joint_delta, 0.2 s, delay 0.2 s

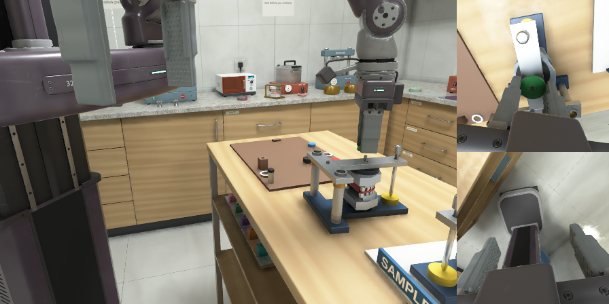R joints -8 8 4 138 0 31 8, 315 -152 1165, 0 0 -100, 0 -100 0, 94. L joints 10 36 35 77 0 31 2, 483 260 1005, 1 0 -100, 20 -98 0, 32. Torso joints 874. Base. Camera 489 -351 1187, -42 85 -33, 90 44 -3

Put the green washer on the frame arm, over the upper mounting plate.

L500512504494500490500468 B500500500
